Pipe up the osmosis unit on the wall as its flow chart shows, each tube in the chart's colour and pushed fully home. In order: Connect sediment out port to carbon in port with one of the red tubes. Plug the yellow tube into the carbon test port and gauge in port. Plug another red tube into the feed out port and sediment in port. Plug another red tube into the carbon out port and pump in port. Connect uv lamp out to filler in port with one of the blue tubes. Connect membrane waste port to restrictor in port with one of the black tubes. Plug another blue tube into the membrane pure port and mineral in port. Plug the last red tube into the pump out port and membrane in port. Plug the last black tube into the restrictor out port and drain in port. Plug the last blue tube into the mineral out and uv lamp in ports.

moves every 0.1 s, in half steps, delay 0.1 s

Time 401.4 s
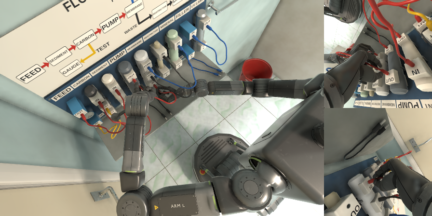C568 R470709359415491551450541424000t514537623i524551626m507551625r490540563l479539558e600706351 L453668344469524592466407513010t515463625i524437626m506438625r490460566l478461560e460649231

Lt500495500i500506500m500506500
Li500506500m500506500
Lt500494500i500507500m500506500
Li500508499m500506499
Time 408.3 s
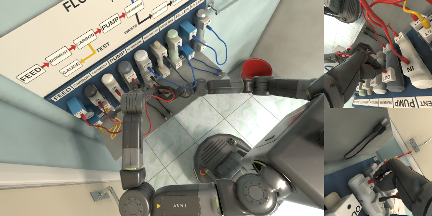C568 R469709359414491550451541423000t513539623i524552626m506552625r490540563l479539558e598702355 L450666345469525592465407514000t515453624i526447626m506448625r490459563l478460557e460650236

hold
hold
R480502539 L483504527
R484500537 L485504524
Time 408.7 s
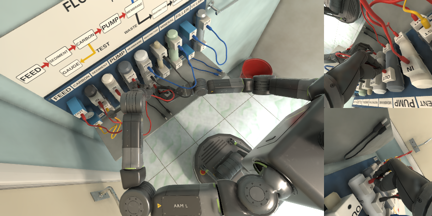C568 R469709359414491550451541423000t513539623i524552626m506552625r490540563l479539558e598702355 L450666345469525592465407514000t515453624i526447626m506448625r490459563l478460557e460650236

R489500536 L492506516
R493500533 L493508515
R492500535 L491508518
R488500538 L489508521
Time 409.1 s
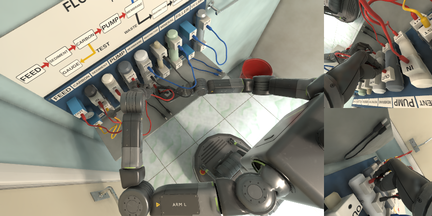C568 R470709360414491551451541423000t513539623i524553626m506552625r490540563l479539558e598703355 L449667346469524592465407513000t515454624i526448626m506449624r490459563l478460557e460650235

R489500533 L485508528
R485502535 L482508533e499496513
R485502535 L479508534
R485502535 L479508534
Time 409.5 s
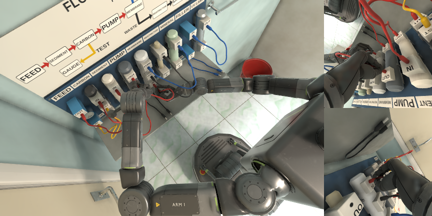C568 R469709360414491550451541423000t514539623i524553626m506552625r490540563l479539558e598702356 L449667346469525592465407513000t515454624i526448626m506449624r490459563l478460557e460649236

L479508534
hold
hold
R490502524 L485504524
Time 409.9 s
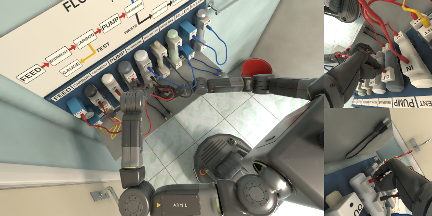C568 R469709361414491550451541423000t514539623i524553626m506552625r490540563l479539558e598702356 L449667346469525592465407514000t515454624i526448626m506449624r490459563l478460557e460649237

R493500515 L492502516
R500500504l500500499 L497500508
R504498498r500500499 L503496502
R504498498t502501500i499498499m500500499r499500500l501500500 L504496500t500500499i498501499m500499500r500500501l501501501
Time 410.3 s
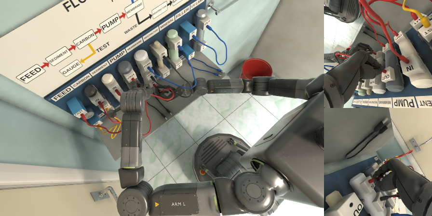C568 R469709360415491551450541424000t514538623i524552626m506552625r490540563l479540557e599705353 L450666346469525592465407513000t515454624i526448626m506449625r490459563l478460557e460649234

Rt502494501i500507500m500509500r500500502l500500502 Lt500511501i499492500m501491501r500500502l500500501
Rt501490501i501514500m500514500r500500502 Lt500518501i499486500m501486501l500500502
Rt501489501i501513499m500514500r500500502l500500502 Lt499517500i498488498m501485501r500500502
Ri499509499r500500502 Li498488498m501486501r500500502
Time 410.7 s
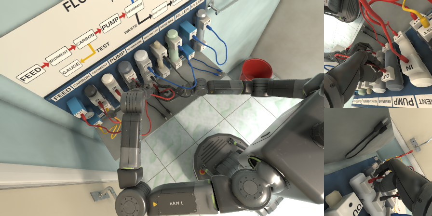C568 R470709360415491551450541424015t515532624i525562626m506562625r490540565l478539559e600706351 L449666346469524592466407513010t515466625i525439626m506443624r490459565l478460558e460648233

Rt500497500i499503499m500503500 Li498491498m501486502
Ri499500500r500500502 Lt500501500i498493499m501488502l501501501
Li499499500m500497501
Li500503501m500503500
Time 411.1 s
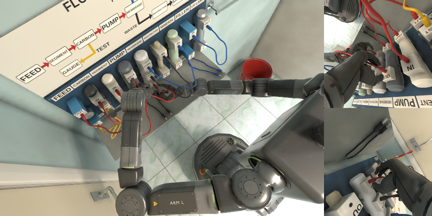C568 R470709360415491551450541424025t515527624i524566625m506567625r490540567l479539559e600706351 L450666346469524592466407513029t515473624i523429624m507428625r490459566l479461560e460648233

R503498499 Li501504501m499505500
R506498499r499499500 Li501504501
R510500495e506500501 L505498492m500502500
R527506479r500499499 L514498466
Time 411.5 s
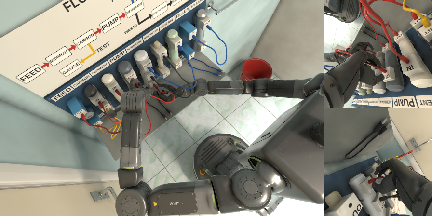C568 R470709360415491551450541424025t515527624i524566625m506567625r490540567l479539559e600706351 L450666346469524592466407513024t515473624i524433625m506433625r490459566l479461560e460648233

R548512457r500500499 L524498435
R577516426 L542496399
R594514406497496498500t500502500i500499500m500498500e583554427 L556494372500498496500t500499500i500501500m500503500
R604512398481486488500t500503500m500499500e587532467 L569494364498492485500t500496500i500502500m500503499r500500499l500500499
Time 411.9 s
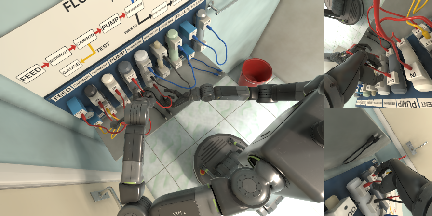C568 R482712348414492551451541423024t515527624i524566625m506566625r490540566l479539559e611714341 L456666329469524592465407513023t515472624i524434625m507434626r490459566l479461560e463646216

R603510404464474478500t500501500i500499500m500499500e579504521 L572500370493482470500t500499500i500501500r500501500
R595514423440462460500t500502500i500499500m500499500 L572522392487472452500
R586522441422458444500t501506498i499496499m500497499r500501498l500500498 L568548410481460436500t500501500
R573530463407472430500t500501500i500499500m500499500r500501500l500499500 L559582433474450425500l500500501
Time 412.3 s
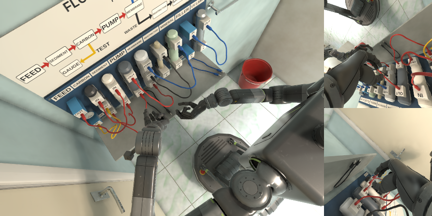C568 R500716331408526529476520405019t515531624i524564625m506565625r490540566l479540559e624712349 L469670306462539584440421510020t515471624i524435625m507435625r490460566l479461559e472640196

R560538476401492421500t500498500i500501500e489476540 L549610453465442417500r500499500
R545542493406518413500 L536632473459438415500
R536540506416540408500t500498501 L530644486451434415500
R527536517441552406500 L526644493447436422500
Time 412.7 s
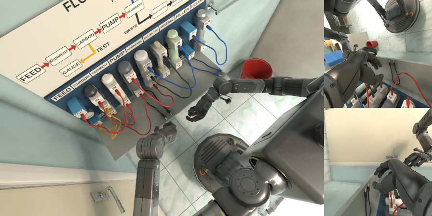C568 R510725326433574503473478406020t515529624i524565625m506564625r490541566l478539559e623709354 L476692298464573559409459496020t515471624i524435625m507435625r490460566l478461560e472641196

R519532531463554408500 L527640495445440430500e470552566
R497526546484548417500 L525626494444446442500
R475520560497540430500 L520608494449454454500
R449514570504528453500 L515578495461466468500
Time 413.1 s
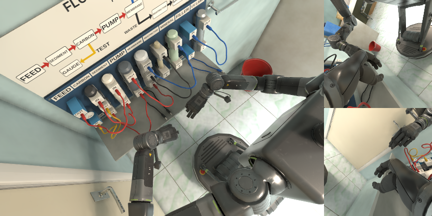C568 R514732333483599498433487427021t515529625i524565625m506564625r490541566l478539559e613707356 L481719296488598517406494467020t515471624i524435625m507435625r490460566l478461560e467651207

R430508574503516473500 L509552496473478479500
R421504573 L507524500487490490500
R422500569 L506508499495496497500
R432500559
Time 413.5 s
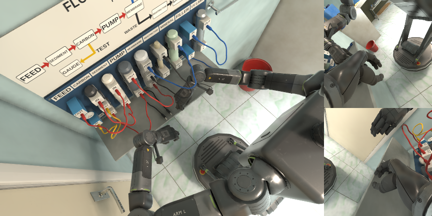C568 R500734348501600499425500434021t515529625i524565625m506564625r490541566l478539559e591696359 L483728294501600500411500455020t515471624i524435625m507435625r490460566l478461560e465657214

R448500545
R469500528
R487500513
hold
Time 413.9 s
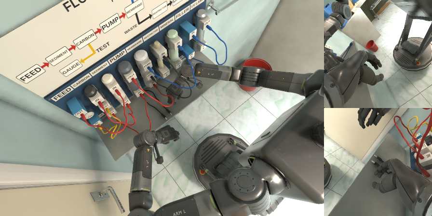C568 R492735354501600499425500434021t515529625i524565625m506564625r490541566l478539559e583690359 L483728294500600500411500455020t515471624i524435625m507435625r490460566l478461560e465657214

R502498501
hold
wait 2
R497498493
R491498485
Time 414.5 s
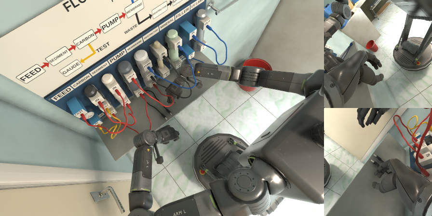C568 R492735354500600500425500434021t515529625i524565625m506564625r490541566l478539559e583690359 L483728294500600500411500455020t515471624i524435625m507435625r490460566l478461560e465657214

R479496473e479490492
R471496463502498501500e474480493
R465498457e467474493
R463500453e464472489
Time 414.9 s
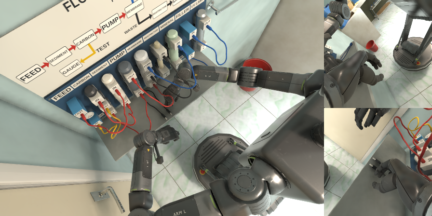C568 R487735349500600500425500434021t515529625i524565625m506564625r490541566l478539559e580689358 L483728294500600500411500455020t515471624i524435625m507435625r490460566l478461560e465657214

R466506460e465474488
R471512463e466478486
R482518477500498500500e478484486
R492520486e485492490
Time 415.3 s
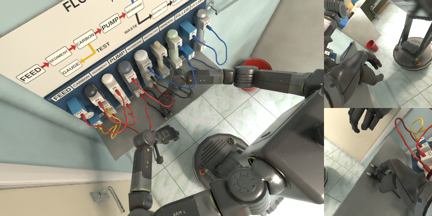C568 R480737341500600500426500433021t515529625i524565625m506564625r490541566l478539559e573683355 L483728294500600500411500455020t515471624i524435625m507435625r490460566l478461560e465657214

R499514497e492494497
R501508498t500504499i500498500m500498500e498494499
Rt500506499i500496500m500496500
Rt500505500m500496500
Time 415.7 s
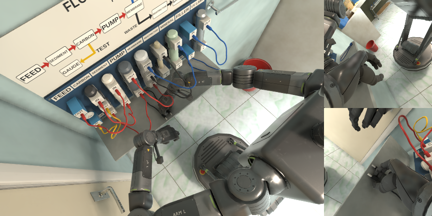C568 R479740341500600500426500433016t515532624i524563625m506562625r490541566l478539559e572682355 L483728294500600500411500455020t515471624i524435625m507435625r490460566l478461560e465657214

Ri500496500m500496500
Rt500503500i500496500m500496500
Rt500502500i500496500m500495500
Rt500501500i499500500m499500500
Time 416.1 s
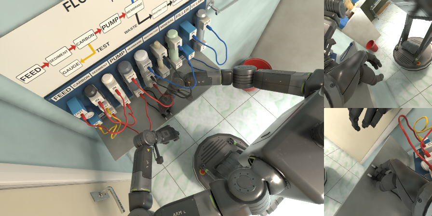C568 R479740341500600500426500433010t515534625i524559625m507558625r490541566l478539559e572682355 L483728294500600500411500455020t515471624i524435625m507435625r490460566l478461560e465657214

Rt500506498i500499499m500499499r500500499l501501499
Rt501511497i499497499m500497498r500500497l501501498
Rt501512496i500495498m500495497l501501497
Rr500500497
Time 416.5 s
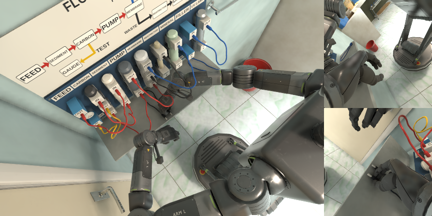C568 R479740341500600500426500433008t515536624i524559625m506559625r490541564l479540557e572682355 L483728294500600500411500455020t515471624i524435625m507435625r490460566l478461560e465657214

R506494501i499494498m499494498r500500497l501500498
R511490502r500500497l500500498e508494514
R529486506r500500497l500500498e525496535
R549486509e547506546
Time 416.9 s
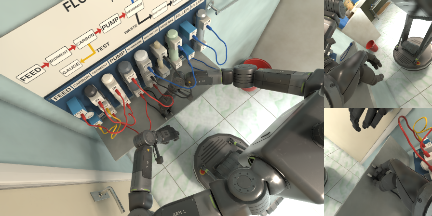C568 R481739341500600500426501433008t515536624i523559625m506558625r490540561l479540555e574682358 L483728294500600500411500455020t515471624i524435625m507435625r490460566l478461560e465657214

R573490515i499495499r500501497l500501498e572518554
R589494516
R600496520
R605498521t501510497r500501498l500501498e601526542 L503498499
